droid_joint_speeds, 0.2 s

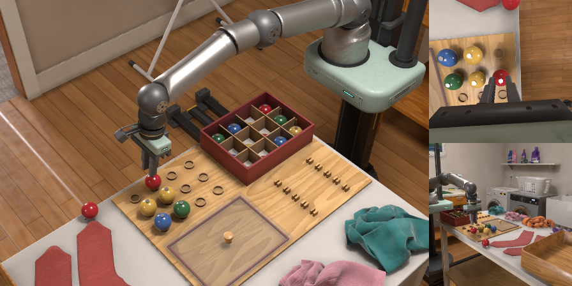R joints 2 70 6 31 -6 70 2, 805 -4 93, 15 0 -99, 0 -100 0, 20. Torso joints 503. Base. Camera 1362 920 1275, -45 -53 -72, -76 65 -1

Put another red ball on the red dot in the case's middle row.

[0.00, 0.03, -0.01, 0.12, 0.00, -0.16, 0.01, 0.82, 0.000, 0.000, 0.000, 0.00]
